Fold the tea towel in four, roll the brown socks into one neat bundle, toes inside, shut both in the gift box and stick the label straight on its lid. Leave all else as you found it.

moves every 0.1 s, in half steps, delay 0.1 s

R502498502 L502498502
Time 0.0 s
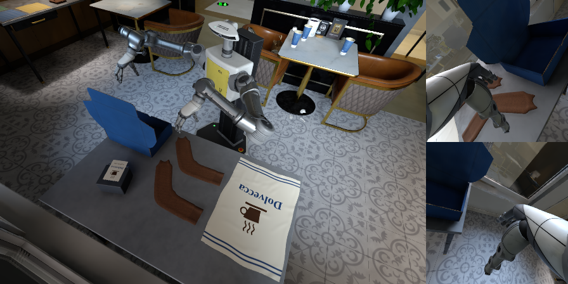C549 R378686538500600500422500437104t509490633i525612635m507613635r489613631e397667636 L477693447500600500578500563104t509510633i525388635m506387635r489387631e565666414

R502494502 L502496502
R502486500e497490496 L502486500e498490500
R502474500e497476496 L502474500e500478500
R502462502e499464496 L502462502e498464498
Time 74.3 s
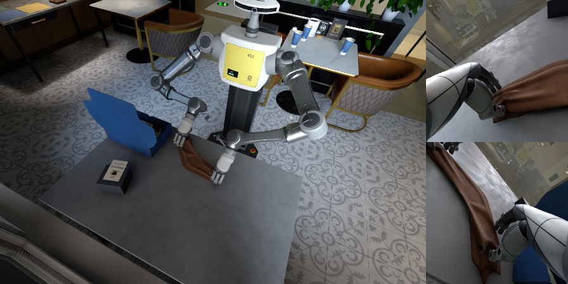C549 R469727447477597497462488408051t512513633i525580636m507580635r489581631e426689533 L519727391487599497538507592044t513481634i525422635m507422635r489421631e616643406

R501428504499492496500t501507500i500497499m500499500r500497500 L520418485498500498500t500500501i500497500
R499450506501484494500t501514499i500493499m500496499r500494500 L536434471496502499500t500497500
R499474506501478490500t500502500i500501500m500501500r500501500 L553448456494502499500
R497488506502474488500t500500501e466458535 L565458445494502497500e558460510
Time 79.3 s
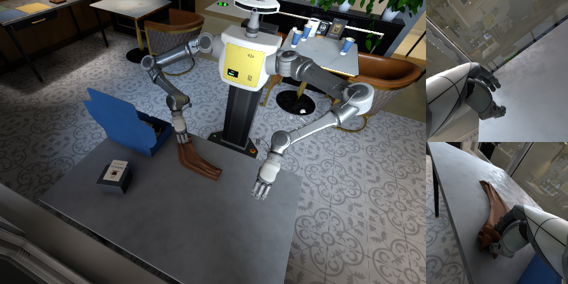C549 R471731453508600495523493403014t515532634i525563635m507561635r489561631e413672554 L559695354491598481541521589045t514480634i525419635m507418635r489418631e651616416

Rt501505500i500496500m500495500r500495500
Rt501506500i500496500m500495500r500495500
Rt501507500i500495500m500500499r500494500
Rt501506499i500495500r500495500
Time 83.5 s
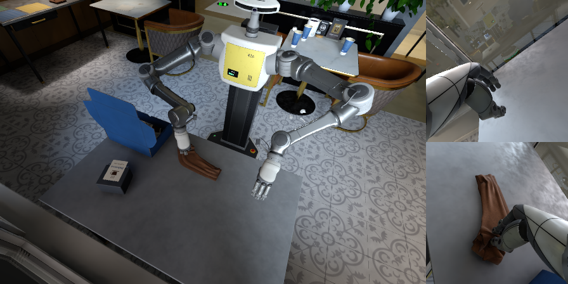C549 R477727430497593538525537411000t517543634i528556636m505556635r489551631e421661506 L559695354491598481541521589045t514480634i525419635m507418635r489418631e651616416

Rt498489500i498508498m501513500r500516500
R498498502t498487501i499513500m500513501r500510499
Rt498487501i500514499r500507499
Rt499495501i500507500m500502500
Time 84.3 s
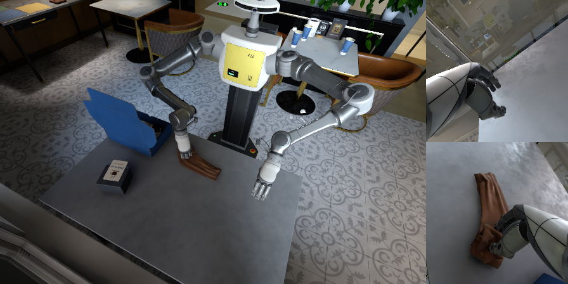C549 R477726429497593537524537410027t515529634i525572635m506572635r488573631e421660506 L559695354491598481541521589045t514480634i525419635m507418635r489418631e651616416

R500434500477502495500t500497500i500503500m500503500r500503500
R496454515475502493500t499495500i500505500m500506500r500505500
R492474527473500492500t499492500i500508500m500508500r500508500
R491486536470500490500i500506500m500506500
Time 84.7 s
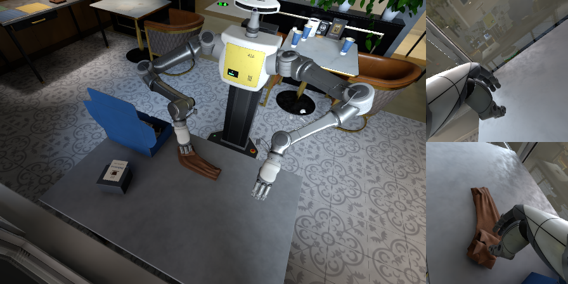C549 R477715428500597523524522406035t514525634i525576635m506577635r488577631e417658512 L559695354491598481541521589045t514480634i525419635m507418635r489418631e651616416

R491490538468500490500
R491492540468500490500
R491492540468500490500
R493494537468502490500
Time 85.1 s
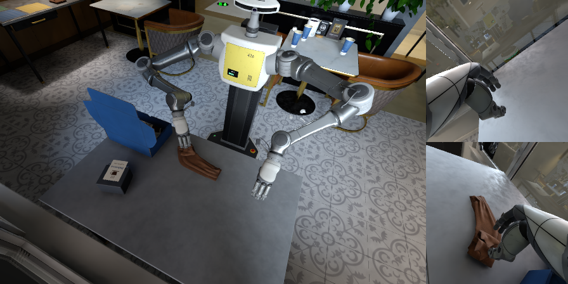C549 R476712436508600497525496403047t513519634i525582635m506582635r488583631e412664535 L559695354491598481541521589045t514480634i525419635m507418635r489418631e651616416

R493496537468502490500
R493496535471500492500
R495498525481500495500
hold
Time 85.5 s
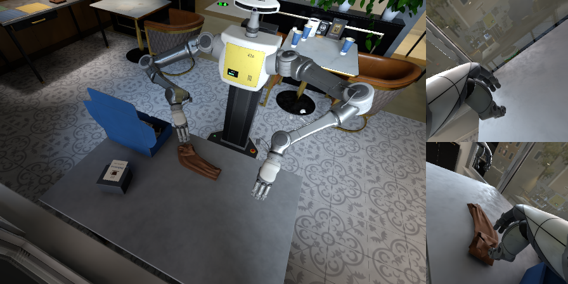C549 R474710441513597478524475406047t513519634i525582635m506583635r488583631e412669550 L559695354491598481541521589045t514480634i525419635m507418635r489418631e651616416

hold
hold
hold
hold
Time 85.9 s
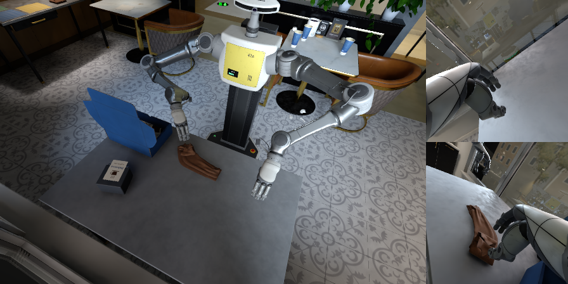C549 R474711442514596475523472407047t513519634i525582635m506583635r488583631e413671552 L559695354491598481541521589045t514480634i525419635m507418635r489418631e651616416

hold
hold
hold
R497534505500502500500e509520507
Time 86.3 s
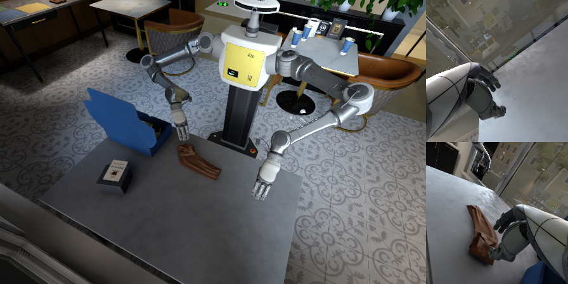C549 R474711442514596475523472407047t513519634i525582635m506583635r488583631e413671553 L559695354491598481541521589045t514480634i525419635m507418635r489418631e651616416

R495568507500506500500e520544515
R495576505498506500500
R498564502498504500500
R500552500
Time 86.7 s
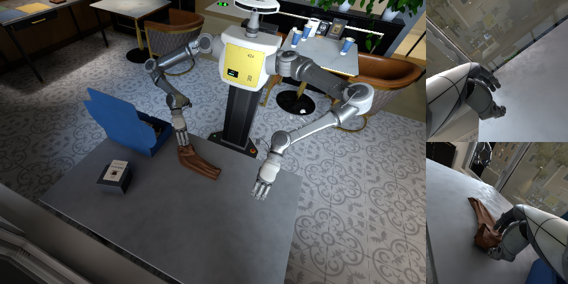C549 R473725442513596474520472406047t513519634i525582635m506583635r488583631e418680556 L559695354491598481541521589045t514480634i525419635m507418635r489418631e651616416

R500540498t500503500i500498500m500498500r500499500
R502524498t501506500i500495500m500495500r500495500
R502508498i500495500m500495500
Rt501504500i500495500m500495500r500495500
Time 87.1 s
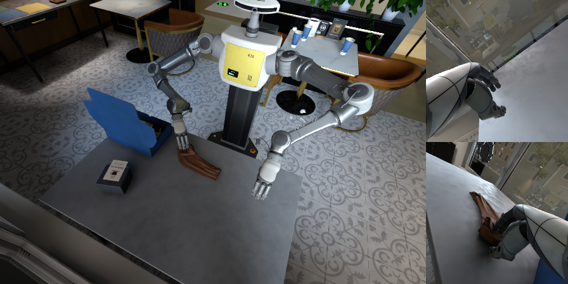C549 R473730442513596474520472406039t514524634i525579635m506579635r488580631e420683556 L559695354491598481541521589045t514480634i525419635m507418635r489418631e651616416

R499506496t500503500i500495500m500495500r500495500
R499506496i500495500m500495500r500496500
R501506496t500502501i500495500m500495500r500496500
Rt500502501i500495500m500495500r500496500
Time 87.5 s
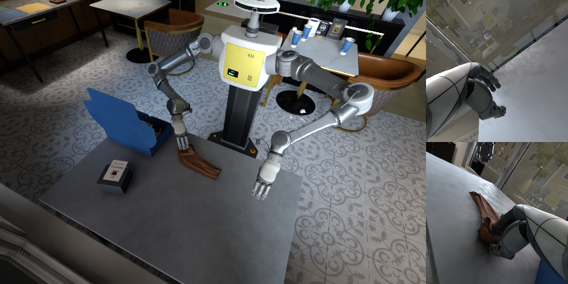C549 R473730441513596474520472406028t515529634i525572635m507573635r488574631e420684555 L559695354491598481541521589045t514480634i525419635m507418635r489418631e651616416

R502506498t500503501i500495500m500495500r500496500
R502506498t501504500i500495500m500494500r500496500
R502506498t501504500i500494500m500494500r500496500
R500506498t501505500i500494500m500494500r500496500
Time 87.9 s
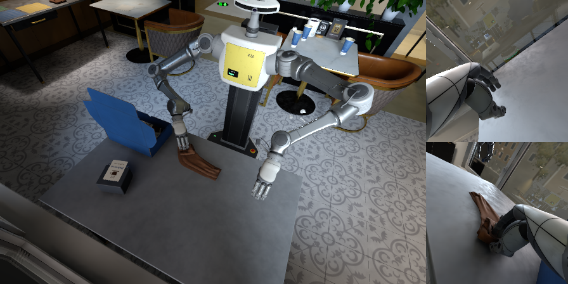C549 R474730440513596474520471406019t516533634i525567636m507569636r488569631e420684555 L559695354491598481541521589045t514480634i525419635m507418635r489418631e651616416

R500506498i500493500m500499500r500496500
Rt501505500i500493500r500495500
R500508500t501506500i500492499r500495500
R500508498t501507500i499490499r500495500
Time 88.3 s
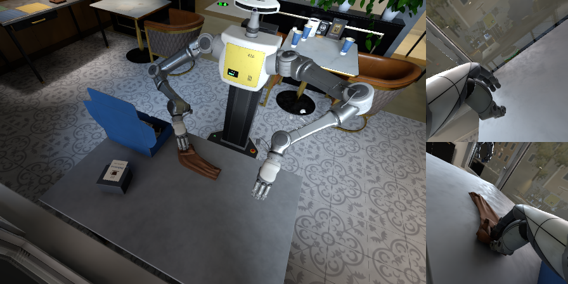C549 R474730439513595473520471407011t516536635i526561637m507567635r488563631e421685554 L559695354491598481541521589045t514480634i525419635m507418635r489418631e651616416

R501504496504500501500t501507499i499496498r500495500
R503486490515494504500r500495500
R503466481525488507500t502514495i498490496m500497499r500495500
R507454477531486508500t503522491i497484495m500494498
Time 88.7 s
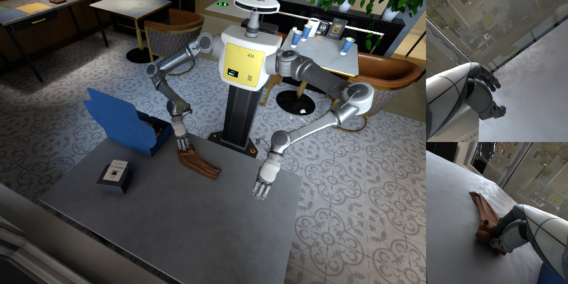C549 R474728437511598483525480405005t517541635i525559636m507566635r488557632e416677545 L559695354492598481541521589045t514480634i525419635m507418635r489418631e651616416

R509450475532486510500t503529487i496480493m500492497
R513454474530486510500t503527488i495481492
R514460470530486512500t503526488
R519468465530484512500t503526488r500499500
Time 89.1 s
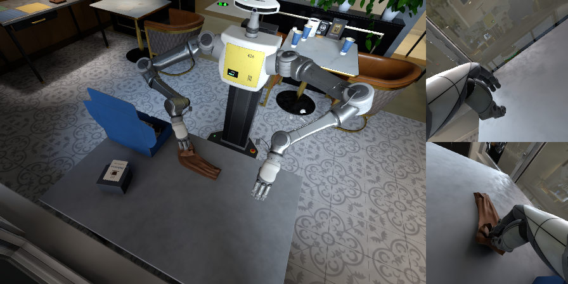C549 R476719432504600506535504406000t518545633i526558637m507562634r488555632e413660524 L559695354492598481541521589045t514480634i525419635m507418635r489418631e651616416

R521476459530484512500t503526489i495480492m499495498
R523484459530486512500t503525488i496479491e536448392
R523490459528486514500t503525488r500499500
R523500460526486515500t503526488i490482492m500493497r500498500
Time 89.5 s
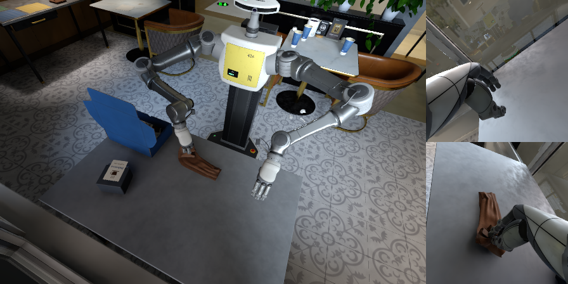C549 R480716423494596528544527414000t518546633i530556636m506563634r488554632e420649502 L559695354492598481541521589045t514480634i525419635m507418635r489418631e651616416

R523510460524486515500t503526488
R521520461522488515500t503526488
R521528463522488515500t503526488i490483493
R519534463522488515500t503526488
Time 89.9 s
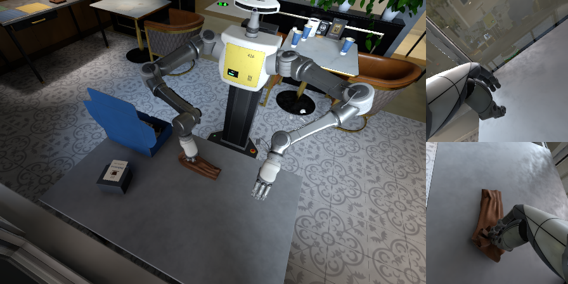C549 R484720415481588544547547426000t518546634i531555636m506562634r489553632e433647484 L559695354491598481541521589045t514480634i525419635m507418635r489418631e651616416

R517532465520488513500t503526489
R511520480511492509500t501517493i492490496m500497499r500505500
Rt499499498i494503499m500504500r500511501
Rt498487500i496513500m500508501r500515501
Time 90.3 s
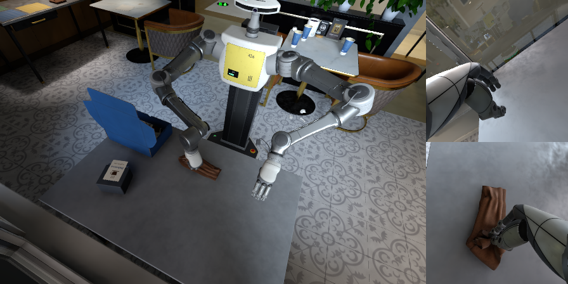C549 R486725410472581551548558434000t518544634i527558637m506563634r488558632e444649475 L559695354491598481541521589045t514480634i525419635m507418635r489418631e651616416

Rt498485500i498513499m500509501r500509499
Rt498487501i499513499r500508499
Rt499495500i500505499m500502500
Ri500501500
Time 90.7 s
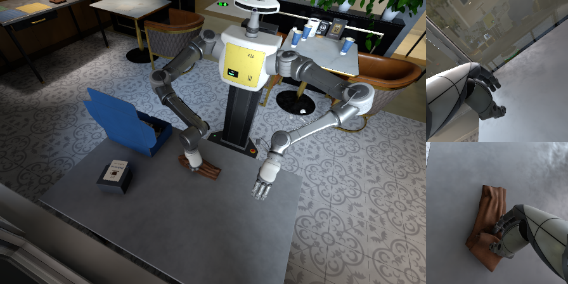C549 R486725411472582551548557434025t515530634i525571635m506571635r488569631e443649475 L559695354491598481541521589045t514480634i525419635m507418635r489418631e651616416

R500492502498500498500t500499500i500501500m500501500r500503500
R500462498487506492500t499495500i500505500m500505500r500506500
R501434494476512485500t500498500i500502500m500502500r500503500
R498432502471514482500t499496500i500504500m500504500r500504500
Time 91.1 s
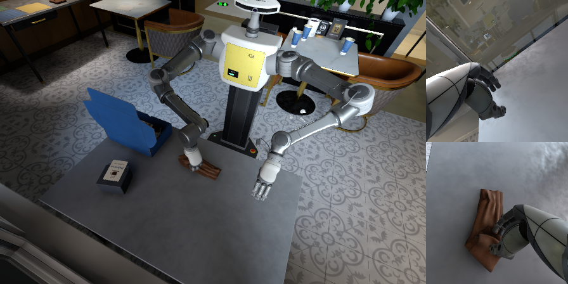C549 R487718409479587544548548427032t515527634i525575635m507575635r488575631e438646479 L559695354491598481541521589045t514480634i525419635m507418635r489418631e651616416

R494450513469512480500t499494500i500506500m500506500r500506500
R489472524467508480500t499491500i500509500m500509500r500508500
R486488532467506480500r500506500
R485494536467506480500
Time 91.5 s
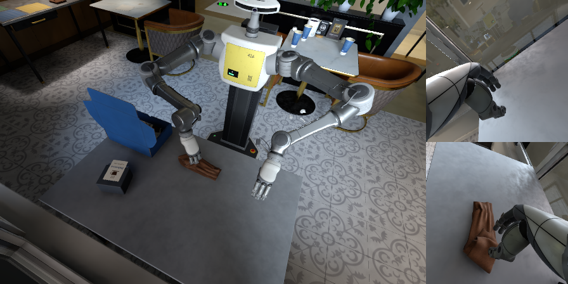C549 R486711412494597522548522415048t513519634i525583635m507583635r488583631e425649494 L559695354491598481541521589045t514480634i525419635m507418635r489418631e651616416

R485494538467506480500e452532587
R487494538467506480500
R487496538467506480500
R487498538465506481500
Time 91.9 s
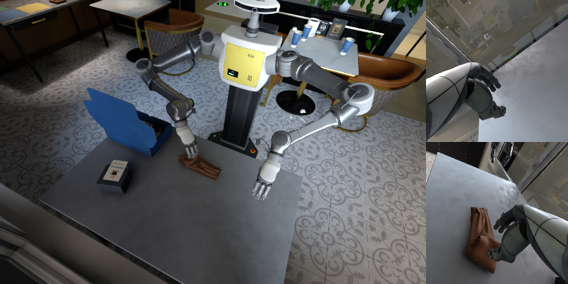C549 R484710418508600498545494411050t513518634i525584635m507584635r488584631e416657513 L559695354491598481541521589045t514480634i525419635m507418635r489418631e651616416

R487498536465506483500
R487498536467506482500
R489500534469506482500
R493502523480504489500
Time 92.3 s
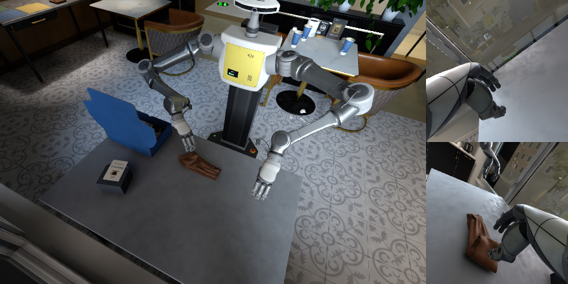C549 R482709424519594473539467414050t513518634i525584635m507584635r488584631e414669534 L559695354491598481541521589045t514480634i525419635m507418635r489418631e651616416

R497502510491500495500
hold
R500500500500500500500
R498504502
